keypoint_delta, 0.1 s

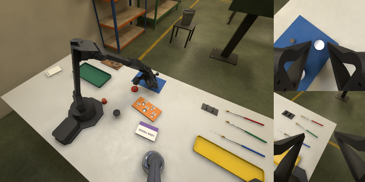R 672 438 94, 10 69 72, 99 -13 -2, 66. L 136 627 537, 56 83 3, 6 -1 -100, 35. Camera 661, 0 79 61, 100 0 0

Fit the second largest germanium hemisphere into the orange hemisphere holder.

R500500500 L500506500497502499497503499
